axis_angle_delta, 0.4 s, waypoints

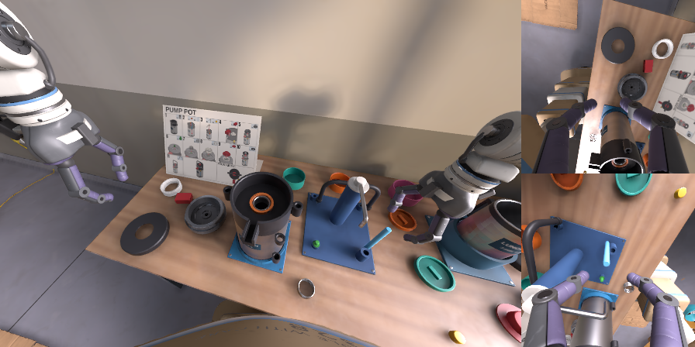R 303 -332 216, 0 14 -99, -100 0 0, 57, tips 0 -37 146, 0 36 146. L 317 291 330, 0 0 -100, 100 0 0, 34, tips 0 26 146, 0 -25 147. Base. Camera 102 0 594, 68 1 -73, 1 -100 0

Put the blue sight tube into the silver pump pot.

right position: 0.2 0.1 -1.5; gripper: 4.7; thumb: 0.0 0.5 0.0; index: 0.0 -0.5 0.0
left position: 0.0 0.0 0.0; gripper: 3.4; index: 0.0 0.0 0.0
base: 0.0 0.0 0.0
